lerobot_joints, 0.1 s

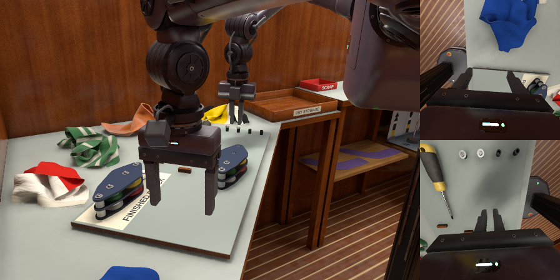R joints 112 46 -127 116 -65 5 64, 419 -203 103, 0 1 -100, -100 -4 0, 14. L joints 123 76 -126 120 -82 4 42, 385 347 147, 0 0 -100, 100 1 0, 79. Torso joints 731. Base. Camera 223 736 416, 27 -89 -37, -96 -29 0
{"right_j1.pos": 112.4, "right_j2.pos": 45.8, "right_j3.pos": -126.7, "right_j4.pos": 116.5, "right_j5.pos": -64.7, "right_j6.pos": 5.1, "right_j7.pos": 64.3, "right_grip.pos": 12, "left_j1.pos": 122.5, "left_j2.pos": 76.3, "left_j3.pos": -126.4, "left_j4.pos": 119.7, "left_j5.pos": -82.0, "left_j6.pos": 3.9, "left_j7.pos": 41.9, "left_grip.pos": 72, "t1.pos": 731.4, "forward.pos": 0.0, "left.pos": 0.0, "turn_left.pos": 0.0}

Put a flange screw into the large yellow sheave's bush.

{"right_j1.pos": 113.0, "right_j2.pos": 53.7, "right_j3.pos": -127.5, "right_j4.pos": 114.8, "right_j5.pos": -67.4, "right_j6.pos": 4.4, "right_j7.pos": 42.0, "right_grip.pos": 12, "left_j1.pos": 122.7, "left_j2.pos": 76.2, "left_j3.pos": -126.4, "left_j4.pos": 119.8, "left_j5.pos": -82.1, "left_j6.pos": 4.0, "left_j7.pos": 42.0, "left_grip.pos": 72, "t1.pos": 730.1, "forward.pos": 0.0, "left.pos": 0.0, "turn_left.pos": 0.0}
